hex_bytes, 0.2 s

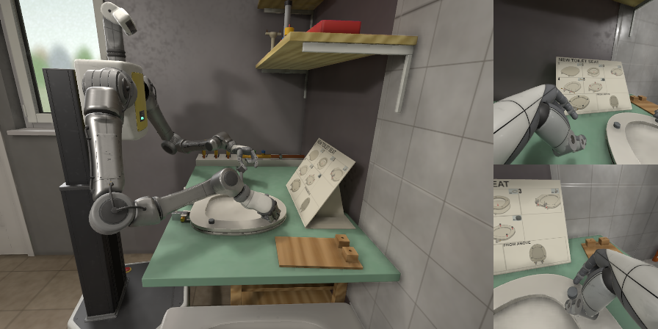R 94 453 828, 27 82 51, 88 0 -47, 20, tips 14 25 134, 16 76 136, 7 48 76, -11 44 70. L 26 381 1193, 27 71 -65, -96 27 -10, 21, tips 14 -26 134, 16 -77 135, 7 -47 80, -11 -43 71. Base. Camera 1281, 1 30 95, 100 -2 0

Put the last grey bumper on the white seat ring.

81D7FF7977E47C77C9CD78008008008008008008008008008008008008B87B58B38027917B4CD2800800800800800800800800800800800800800800800
